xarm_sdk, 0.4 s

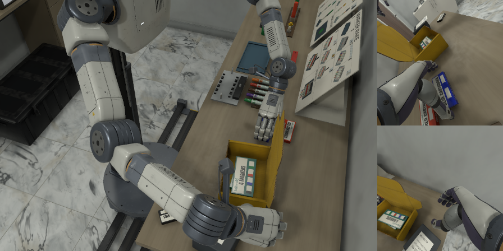R 663 -370 260, -17 51 -85, 95 31 0, 50, tips 15 15 124, 21 79 125, 4 79 125, -12 80 122, -27 82 109. L 516 111 33, 0 0 -100, -12 99 0, 96, tips 15 23 118, 21 -117 118, 4 -117 119, -12 -117 115, -27 -112 96. Base. Camera 720 -780 986, -34 58 -74, 86 51 0
right.set_servo_cartesian([662.7, -369.8, 259.6, -179.8, -32.1, 107.7])
right.set_gripper_position(439)
right.move_thumb(15.0, 14.7, 124.3)
right.move_index(21.0, 79.3, 125.3)
right.move_middle(4.1, 79.2, 125.3)
right.move_ring(-12.4, 80.2, 121.7)
right.move_little(-27.5, 82.1, 109.3)
left.set_servo_cartesian([515.7, 110.8, 32.8, 179.8, 0.0, -172.9])
left.set_gripper_position(850)
left.move_thumb(14.6, 22.6, 117.5)
left.move_index(20.9, -116.6, 118.1)
left.move_middle(4.2, -116.5, 119.4)
left.move_ring(-12.5, -117.3, 115.3)
left.move_little(-27.5, -112.3, 96.5)
base.move(0.0, 0.0, 0.0)

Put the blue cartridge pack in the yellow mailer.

right.set_servo_cartesian([662.5, -370.0, 259.7, -179.8, -32.2, 107.7])
right.set_gripper_position(443)
right.move_thumb(15.2, 14.1, 124.4)
right.move_index(20.9, 79.6, 125.3)
right.move_middle(4.1, 79.4, 125.4)
right.move_ring(-12.4, 80.0, 121.7)
right.move_little(-27.7, 81.9, 109.0)
left.set_servo_cartesian([515.5, 111.7, 12.6, 179.8, 0.2, -172.9])
left.move_thumb(14.5, 22.9, 117.4)
left.move_index(20.8, -115.8, 117.7)
left.move_middle(4.3, -116.6, 119.3)
left.move_ring(-12.4, -117.4, 115.2)
left.move_little(-27.9, -114.2, 94.7)
base.move(0.0, -0.2, 0.0)
